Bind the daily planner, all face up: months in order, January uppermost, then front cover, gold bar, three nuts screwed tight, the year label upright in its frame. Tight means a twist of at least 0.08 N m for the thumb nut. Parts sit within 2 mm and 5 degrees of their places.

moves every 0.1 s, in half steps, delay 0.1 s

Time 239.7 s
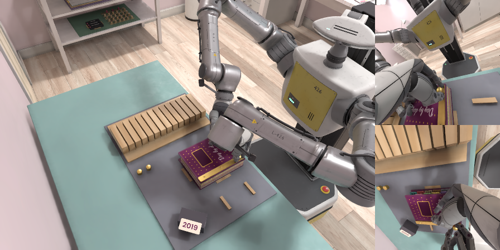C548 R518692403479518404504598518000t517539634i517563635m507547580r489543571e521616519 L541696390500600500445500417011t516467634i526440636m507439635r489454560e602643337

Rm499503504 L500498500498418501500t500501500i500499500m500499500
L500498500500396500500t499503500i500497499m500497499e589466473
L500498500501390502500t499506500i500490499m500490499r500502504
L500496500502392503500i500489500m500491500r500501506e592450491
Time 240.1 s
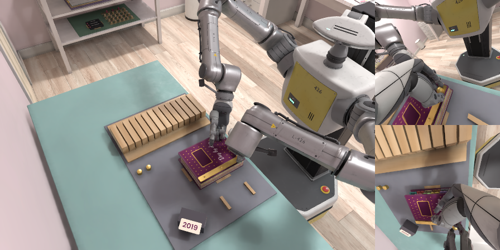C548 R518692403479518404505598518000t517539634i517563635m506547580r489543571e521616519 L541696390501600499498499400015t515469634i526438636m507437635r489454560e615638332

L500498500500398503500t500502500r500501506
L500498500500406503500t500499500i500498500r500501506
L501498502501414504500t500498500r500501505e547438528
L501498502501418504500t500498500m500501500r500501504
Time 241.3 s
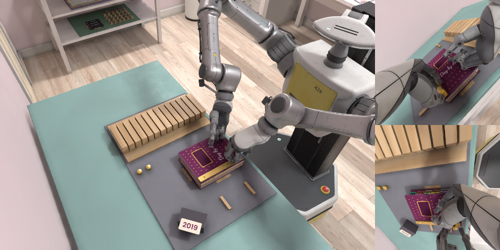C548 R518692403479518404504598518000t517539634i517563635m507547580r489543571e521616519 L540696390500600502591499541026t515471634i526428635m507429635r489457571e627612344

L500498500496388498500
L502498499496386498500
L503498500498386497500e421476603
L503500500498384497500
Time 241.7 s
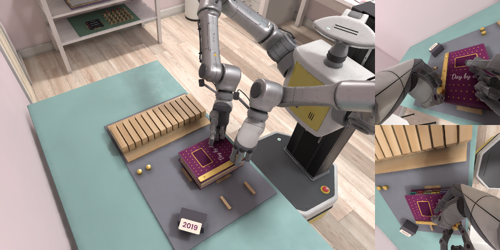C548 R518692403479518404505598518000t517539634i517563635m507547580r489543571e521616518 L540696389499600502533499595026t515471634i526428635m507429635r489457571e610602364

L502498503498384497500
L504500502498390497500
L504500502499408496500e453502565
L503500500499432496500e468488582
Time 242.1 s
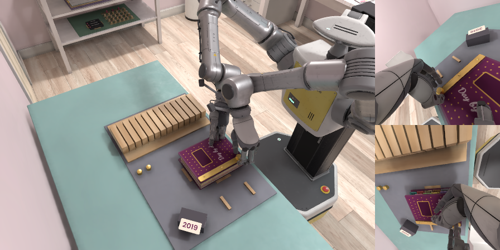C548 R518692403479518404505598518000t517539634i517563635m507547580r489543571e521616518 L541696390499600500451499587026t515471634i526428635m507429635r489457571e597601379

L501498502499464498500
L501498502
hold
Rm499503503
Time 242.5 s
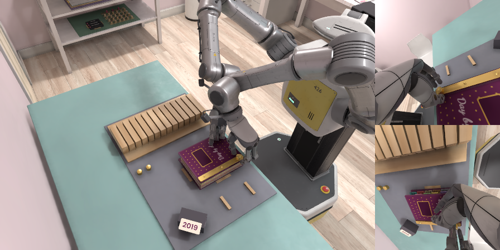C548 R518692403479518404505598517000t517539634i517563635m507547580r489543571e521616518 L541696390500600500427500568026t515471634i526428635m507429635r489457571e594599390

hold
Lt500499500i500502500m500502500
Lt500497500i500504500m500505500
L501500502i500505500
Lt500497500i499505500m500505500
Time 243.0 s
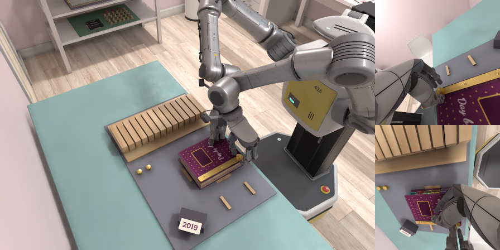C548 R518692403479518404505598518000t517539634i517563635m506547580r489543571e521616518 L541696390500600500427500568023t515470634i526430635m507431635r489457571e594599390

Lt500497500i499505500m500505500
Rm500503503 Li500505500m500505500
Lt500497500i500505500m500505500
Lt500501500i500505500m500505500
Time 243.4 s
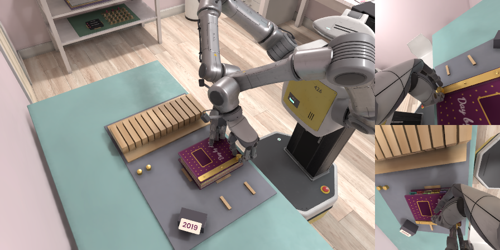C548 R518692403479518404505598518000t517539634i517563635m506547580r489543571e521616518 L541696390500600500427500568014t516467634i525437635m507437635r489457571e593599390

Lt500499500i500501500m500501500
Lt500494498i499502498m500502498r500500499
Lt501489497i499504498m500503497r500500497
Rm500503504 Lt501488497m500504497
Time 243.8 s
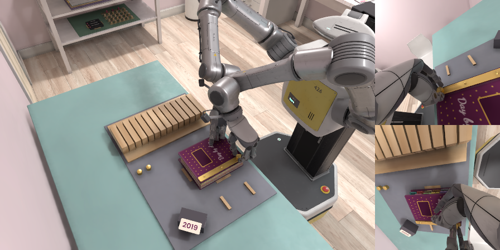C548 R518692403479518404505598518000t517539634i517563635m507547580r489543571e521616519 L541696390500600500427500568011t516466634i526438635m507439635r489457570e593599390

L502498499500506500500t501490497i499505498m500505498r500500497e501500504
L502498499500528500500t501490497r500500497e508494501
Rm500503503 L500498497500554500500t501490497i499505498r500500497
L500498497501584502500t501490497r500500497
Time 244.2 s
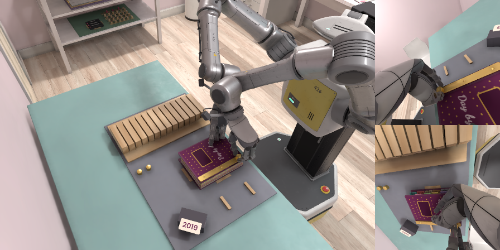C548 R518692403479518404505598518000t517539634i517563635m507547581r489543571e521616519 L541696390500600500437500578010t516465633i526439635m507439635r489456566e594599390

L500498497501604502500t500490498r500499497
L500498500500614500500t501490498r500499497
L500498500500616503500t501489497r500499497e567494428
L500498500501616502500t501489497r500499498
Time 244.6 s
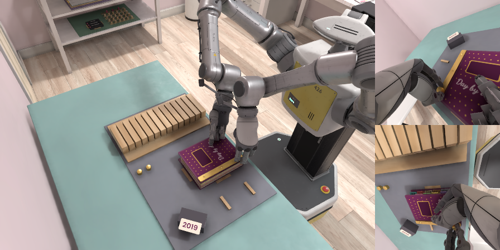C548 R518692403479518404504598518000t517539634i517563635m507547581r489543571e521616519 L540696390501600500509500600010t516465634i526439635m507440635r489456562e604595381

L501498502501614502500t501490497i499504499r500499499
L500498503501612502500t500490497r500498499e577544384
L500498503504610502500t500490497
Rm499504503 L500498503504608502500t500491497i499505498e577556401
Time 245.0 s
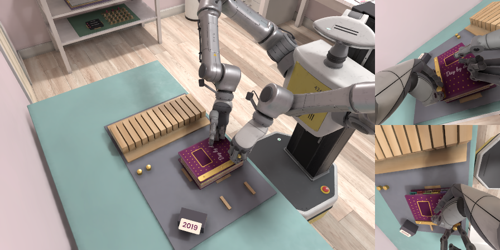C548 R518692403479518404504598518000t517539634i517563635m507547580r489543571e521616519 L540696390501600499580500560010t516465634i526439635m507439635r489454560e620599361

L501498502503602500500t500490497e565556422
L502498503501594502500t500490497e548554436
L502498503501586502500t500491497
L500498503503578500500t500491497e517524476
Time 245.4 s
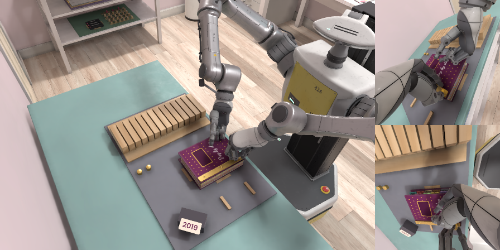C548 R518692403479519404505598518000t517539634i517563635m507547580r489543571e521616519 L540696390500600499600499491010t516464634i526439635m507439635r489453560e633611343

L500498503503574500500t500491497e501540470
L501498502500574500500t500490498e489566454
L501498502500576500500t500490498
L501498502500584500500t500490498
